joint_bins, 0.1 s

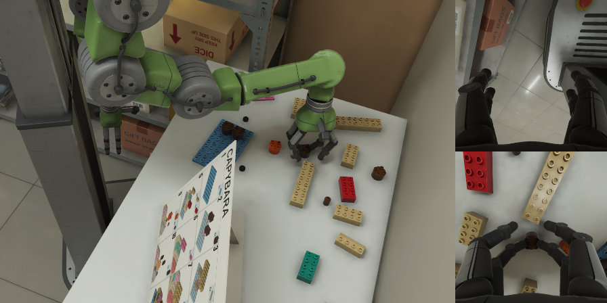R joints -10 -14 60 45 135 113 -24, 483 -159 832, -1 -13 -99, -100 6 0, 42, tips 18 -29 147, 18 29 146, -18 18 145, -18 -17 144. L joints -20 -20 -4 31 154 17 -53, -25 261 485, -8 13 -99, -1 -99 -13, 126, tips 18 74 147, 18 -74 147, -18 -74 147, -18 74 147. Torso joints 781. Base. Camera 85 -873 1815, 16 59 -79, 98 -18 6

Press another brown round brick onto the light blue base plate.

128 128 128 128 128 128 128 85 128 128 128 128 128 128 128 128 128 128 128 128 128 128 128 128 128 128 128 255 128 128 128 128 128 128 128 128 128 128 128 128 128 128 128 128
